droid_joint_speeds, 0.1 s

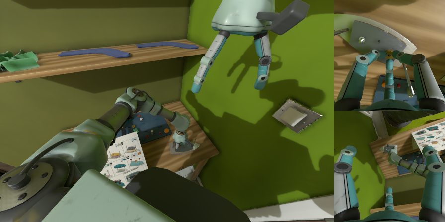R joints 160 -2 -133 83 -43 98 108, 383 24 619, 0 0 -100, 0 100 0, 142, tips 0 -82 147, 71 41 147, -71 41 147. L joints 78 22 -119 86 97 -66 90, 487 124 48, 0 0 -100, -100 -2 0, 15, tips 0 15 146, 13 -8 147, -13 -7 147. Torso joints 463. Base. Camera 100 36 747, 65 30 -70, 42 -91 0

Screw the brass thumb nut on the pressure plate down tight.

[0.00, 0.00, 0.00, 0.00, 0.00, 0.00, 0.00, 0.00, 0.000, 0.000, 0.000, 0.000, 0.000, 0.000, 0.000, 0.000, 0.000, -0.07, 0.06, 0.13, -0.02, -0.02, -0.10, -1.88, 0.88, 0.000, 0.000, 0.000, 0.000, 0.000, 0.000, 0.001, -0.013, 0.000, 0.000, 0.000, 0.000, 0.00]
